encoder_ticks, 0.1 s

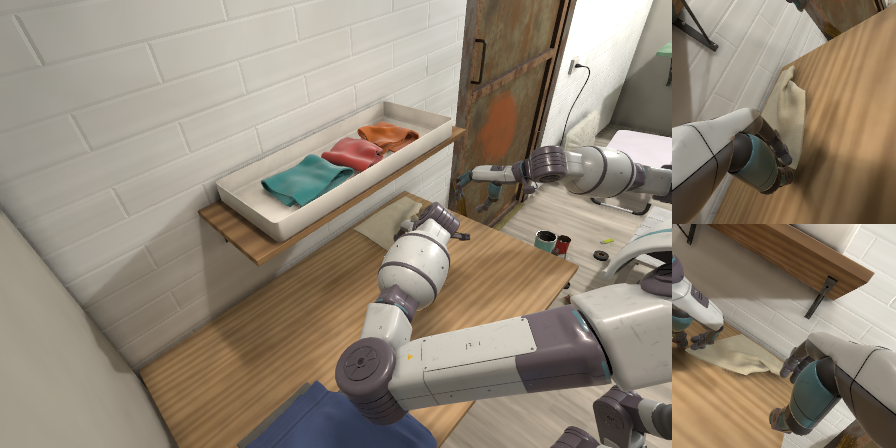R joints 74 47 -50 128 26 -67 49, 700 -77 119, 31 17 -94, 89 31 35, 55, tips 21 21 153, 30 95 155, 6 96 155. L joints 84 51 -65 120 29 -76 35, 714 190 25, 16 30 -94, -91 41 -2, 4, tips 21 -46 153, 30 -71 154, 6 -70 155. Torso joints 374. Base. Camera 48 755 844, 70 -36 -61, -53 -84 -11
2890,2580,1477,3506,2348,1289,2608,55,21,21,153,30,95,155,6,96,155,2999,2632,1303,3414,2380,1184,2444,4,21,-46,153,30,-71,154,6,-70,155,374,0,0,2048

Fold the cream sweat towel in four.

2891,2580,1477,3506,2348,1289,2608,55,21,21,153,30,96,155,6,96,155,2993,2636,1303,3431,2376,1174,2451,4,22,-45,154,30,-70,154,6,-70,155,374,0,0,2048
